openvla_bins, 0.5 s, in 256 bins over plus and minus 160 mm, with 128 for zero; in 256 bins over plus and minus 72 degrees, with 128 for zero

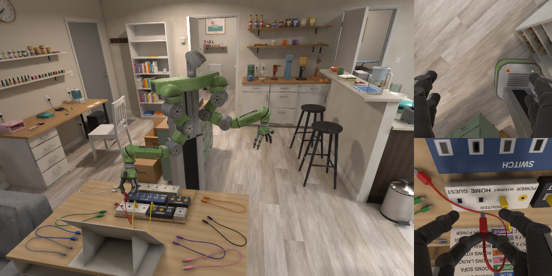R -469 332 1363, -1 100 -5, 98 1 -18, 56, tips 18 -41 147, 18 31 150, -18 10 146, -18 -8 145. L 422 46 1728, 3 90 43, -79 29 -54, 126, tips 18 74 147, 18 -74 147, -18 -74 147, -18 74 147. Base. Camera 1775, -4 -90 -43

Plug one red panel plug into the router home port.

129 148 138 128 128 128 113 128 128 128 128 128 128 128 128 128 128 128 128 128 128 128 128 128 128 255 128 128 128 128 128 128 128 128 128 128 128 128 128 128 128
